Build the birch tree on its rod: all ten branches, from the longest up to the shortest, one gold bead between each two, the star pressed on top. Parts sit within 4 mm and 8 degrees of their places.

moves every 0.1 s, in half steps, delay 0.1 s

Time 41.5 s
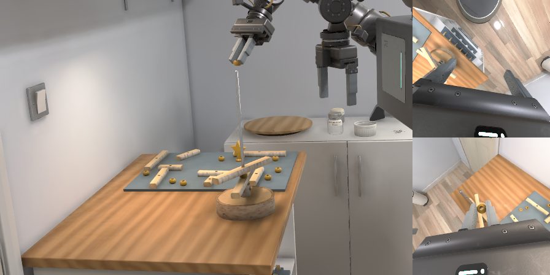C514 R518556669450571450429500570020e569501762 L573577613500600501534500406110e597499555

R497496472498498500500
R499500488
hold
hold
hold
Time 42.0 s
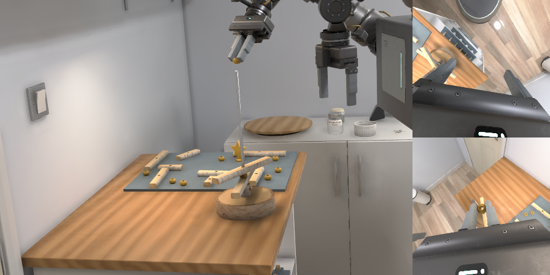C514 R517554661452571449427500569020e568501756 L573577614500600501534500406110e597499555

hold
R498500484e502494482
R496500467
R495500455
R495504453
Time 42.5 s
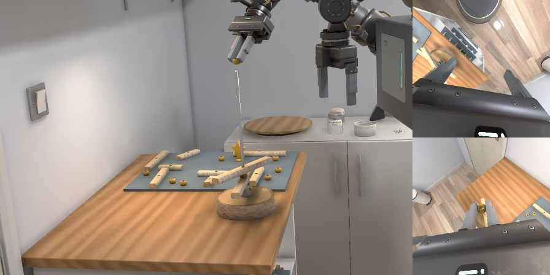C514 R516554656452571449427500569020e568500751 L573577614500600500534500406110e597499555

R494508463
R496514477
R499518492
R500524500
R500534502
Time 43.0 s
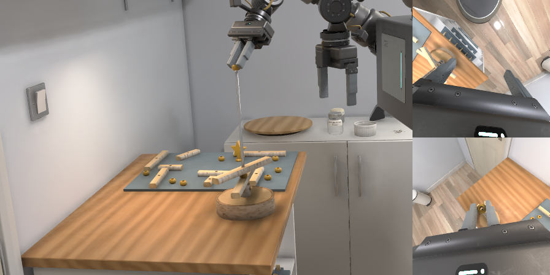C514 R516558650452571449427500569020e566502745 L573577613500600501534500406110e597499555

R500546500
R500564500
R500578500
R500594500e472544495
R500602500
